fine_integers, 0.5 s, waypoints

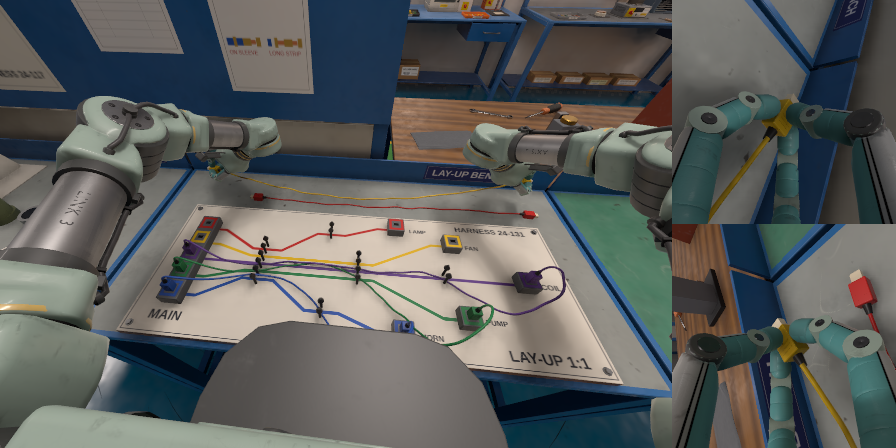R 686 -433 911, 34 -74 -58, -24 53 -81, 11, tips 0 -10 144, 15 5 145, -13 4 145. L 678 418 892, 22 78 -59, 16 56 81, 11, tips 0 11 143, 14 -4 145, -14 -4 145. Base. Camera 106 8 1341, 66 7 -75, 10 -99 0
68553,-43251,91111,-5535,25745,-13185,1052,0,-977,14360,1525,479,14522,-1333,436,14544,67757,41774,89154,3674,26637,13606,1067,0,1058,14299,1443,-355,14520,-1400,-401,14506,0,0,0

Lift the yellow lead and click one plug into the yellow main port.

61227,-43159,100910,-4876,26640,-12506,0,0,-598,14167,-117,47,13712,373,-3,13705,62472,40952,95523,6291,27860,11641,33,0,695,14114,-355,-56,13621,302,-10,13609,-3,1,0
